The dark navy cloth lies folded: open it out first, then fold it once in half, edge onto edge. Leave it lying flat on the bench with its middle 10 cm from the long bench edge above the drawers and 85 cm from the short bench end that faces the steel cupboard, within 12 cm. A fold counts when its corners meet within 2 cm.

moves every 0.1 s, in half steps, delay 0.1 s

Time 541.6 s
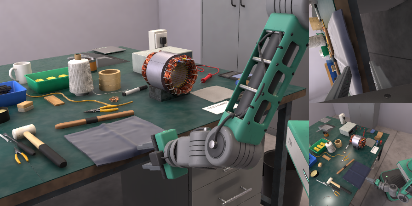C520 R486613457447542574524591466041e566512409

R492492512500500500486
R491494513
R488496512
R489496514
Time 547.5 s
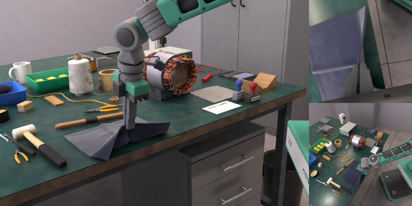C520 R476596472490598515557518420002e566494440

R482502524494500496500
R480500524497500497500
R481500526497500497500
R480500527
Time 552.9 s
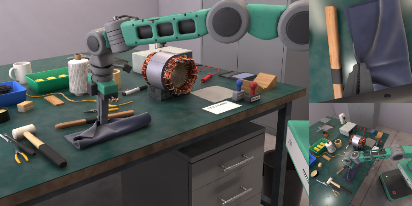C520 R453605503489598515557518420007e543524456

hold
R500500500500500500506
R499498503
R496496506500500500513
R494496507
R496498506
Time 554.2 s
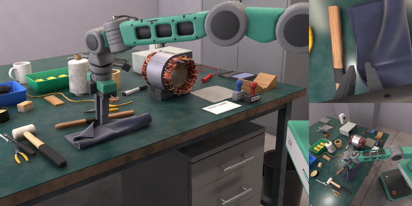C520 R452605505489598515557518420022e543526457

R490498489502492499500
R488498488503490503512
R485498487504488505500
R483498488504488505506
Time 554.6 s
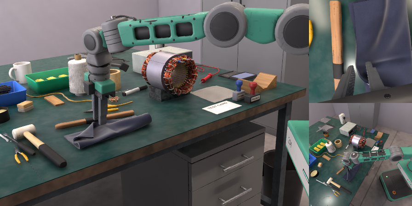C520 R450604503488598515561519423030e542526456

R483498486503488503500
R483500486503488503500
R482498489504490505500
R482500489504490505504
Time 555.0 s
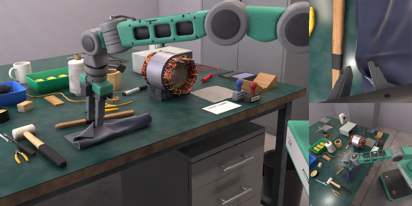C520 R446604500484597517567523429036e542525454

R483500488503490503500
R483500488503490503500
R483498488504490505500
R483498488503490505500
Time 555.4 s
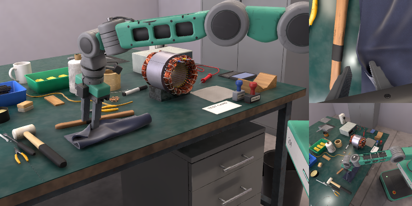C520 R443604498481596518571527435040e542525453

R483496488503490505500
R483498488502490504500
R483500488503490503500
R483502488503492503500
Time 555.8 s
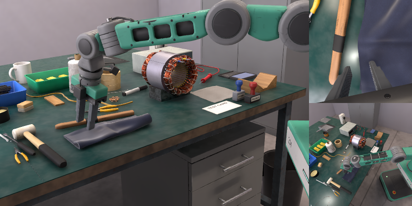C520 R439604495476595519575530441040e542524451

R483500488502492504500
R484498490502492504500
R482498491503492505500
R482498491502492504500
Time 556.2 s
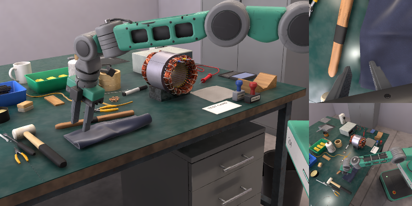C520 R436604493473594519577533446040e541525451

R486496493502494504500
R491498495501496502500
R495498498
hold
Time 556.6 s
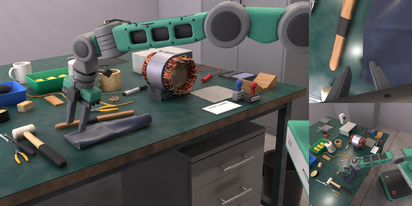C520 R433603491470594519579535450040e541526450

hold
hold
R504496500
R509488500499504498497
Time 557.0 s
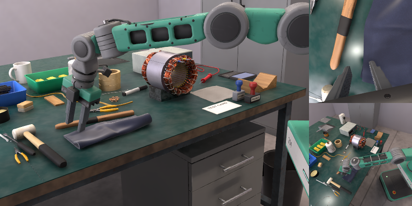C520 R433603491470594519579535450040e541526450

R513478500498506496500
R518472501497508495490
R529472502497512495495
R539476504495512494500
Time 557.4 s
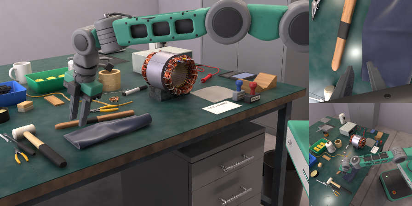C520 R436599492473594519577533446030e541523450

R547478507495512494500
R554482508494514492491
R558486506494514492500
R557490509495512494488
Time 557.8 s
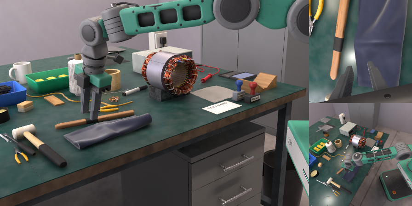C520 R446594493479596518573527437032e546515450

R558494511495512494500
R557496509495512494484
R556500507496512495500
R557502509496512495495
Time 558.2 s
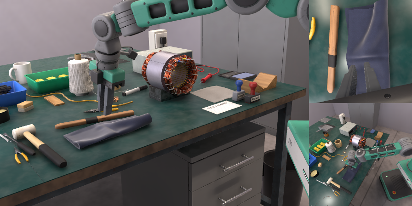C520 R458593495484597516568523431016e552507450

R558504511496510495500
R559504512496510495497
R557502513497510495500
R556502512497510495500
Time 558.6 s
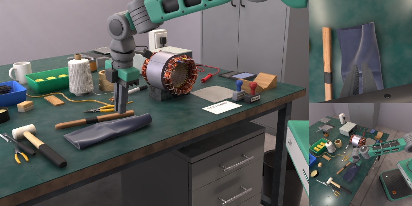C520 R470594497487598514563519425009e559501451

R552506511496508495500
R549510515496508495500
R538516515497506497500
R530522513497504497503
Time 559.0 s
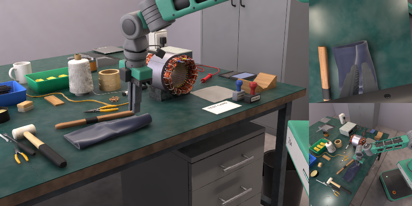C520 R480596500491599513559516421009e564497451

R522520510497504499503
R513514509499502498503
R506508504499500498503
R503504501500500500496
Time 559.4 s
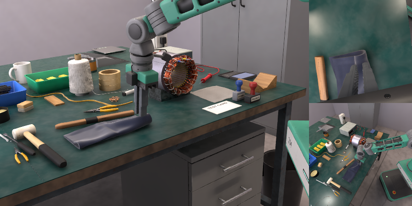C520 R484599502492599512558514420012e566497453

R500500500500500500500
hold
R500500500500500500504
hold
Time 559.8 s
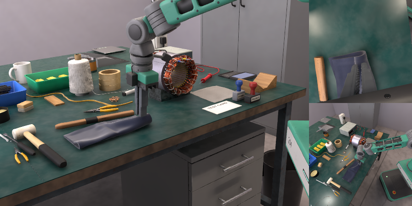C520 R484600502492599511558514420006e565497453

hold
hold
R499500503
R500500504
R501502506
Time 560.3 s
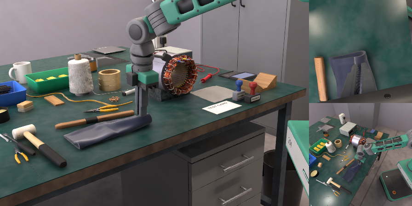C520 R484599502492599512558514420006e565497453

R502504508503500501500
R501506506
R500508504503500503505
R500510504
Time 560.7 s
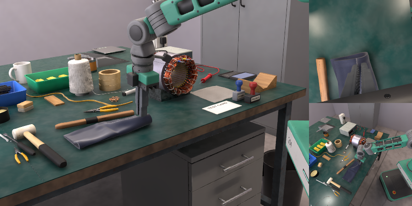C520 R484600503492599512558515420006e565498453

R500510504501500502508
R497510503
R497508503501500502505
R497508503
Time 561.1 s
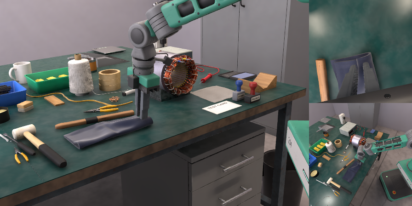C520 R484602504490599513558516420014e565498454

R500508504500500500505
R497510503
R497510503
R497508503
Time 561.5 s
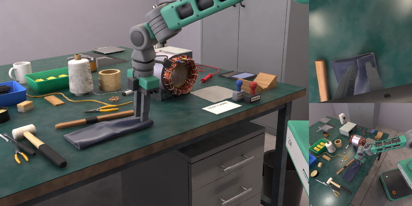C520 R484604505490599514558517420024e565499454

R497504503
hold
R498500501502500499505
hold
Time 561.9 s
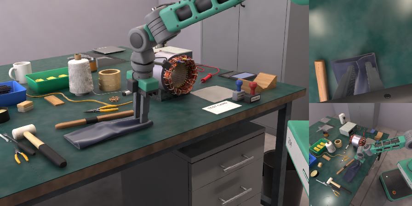C520 R483605505490599514558517420024e564500455

hold
hold
R502500499500500500505
R500500500500500500497
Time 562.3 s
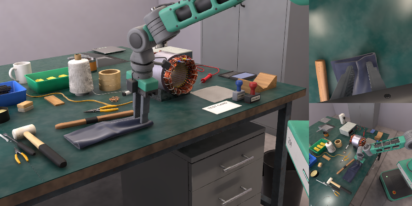C520 R483605505491599514558517420029e564500454

hold
hold
R502500499500500500507
hold
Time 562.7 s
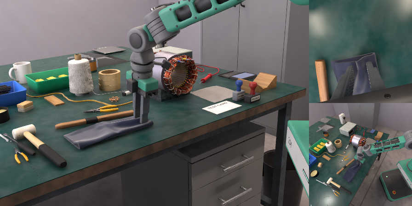C520 R483605505491599514558517420026e564500454

hold
hold
R498500501498500501500
R498502501492502497500
R500504500486502493500
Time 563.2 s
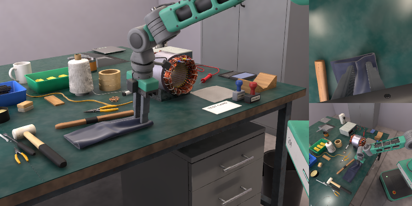C520 R483605505490599514558517420026e564500455

R502506499482500489500
R501506502483500488500
R501506502489500490500
R500506500
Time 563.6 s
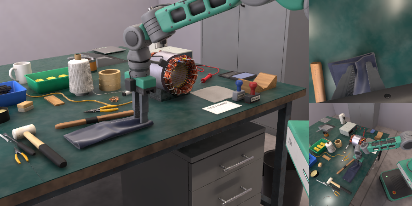C520 R483606505498600502558503418026e559506460

R500504500
R498506501
R498506501
R500506500
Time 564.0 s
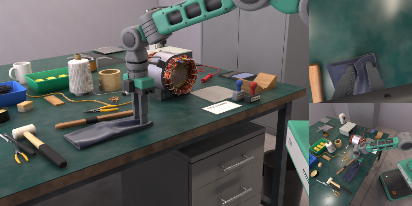C520 R483607505499600501558501418026e559507461

R499508498
R501510497
R500500500
hold
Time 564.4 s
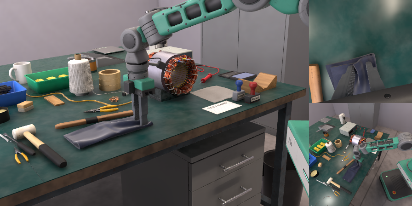C520 R483608505499600501558502418026e559507461

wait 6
R500502500500500500504
R498502501
R497502503500500500507
hold
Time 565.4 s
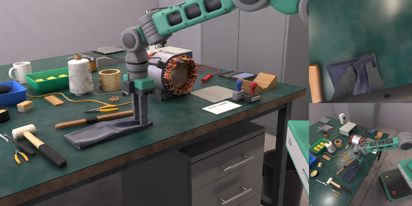C520 R483608506499600501558501418026e558507461

R497502503501500502511
R497504503
R497502503
hold
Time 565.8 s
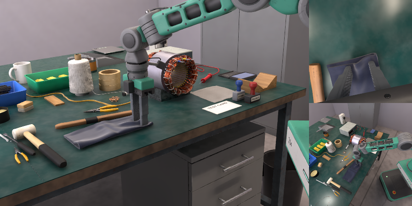C520 R483608506499600501558502418037e559507461

R499504503
hold
hold
R500502500
R500496500499500498500
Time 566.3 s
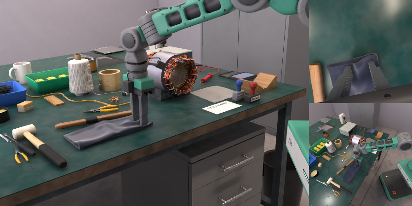C520 R482608506499600501558502418037e558508461

R500488500499500498504
R500474500
R500460496503500501509
R502450486506500504500
